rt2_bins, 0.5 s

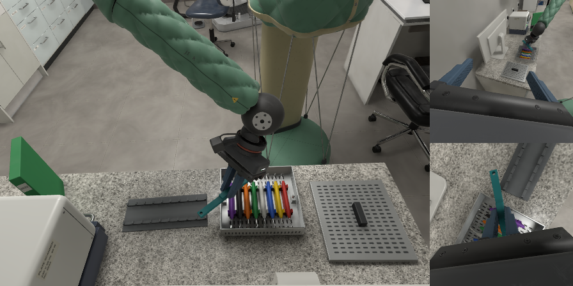R 624 -559 86, 19 -46 -87, -92 -38 0, 14. L 809 67 444, 10 -92 -37, -95 2 -31, 110. Base. Camera 955 -644 643, -65 13 -75, 28 96 -8

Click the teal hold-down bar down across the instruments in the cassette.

0 133 156 128 128 128 56 255 128 128 128 128 128 128 0 128 128 128
